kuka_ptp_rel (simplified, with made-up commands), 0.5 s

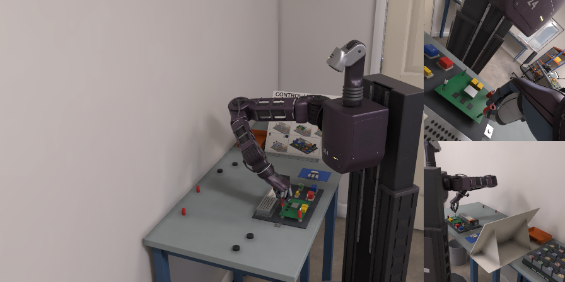R joints 87 46 -110 126 112 -56 -68, 275 -68 84, -5 -2 -100, -70 71 2, 5, tips 13 30 105, 21 47 106, 5 48 105, -9 36 47, -18 35 43. Torso joints 653. Base. Camera 975 1242 992, -29 -86 -41, -94 34 -5

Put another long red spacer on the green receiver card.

PTP_REL {A1 -0.81, A2 -0.06, A3 -0.32, A4 -0.46, A5 -0.70, A6 0.32, A7 -0.42}
GRIP(0.0)
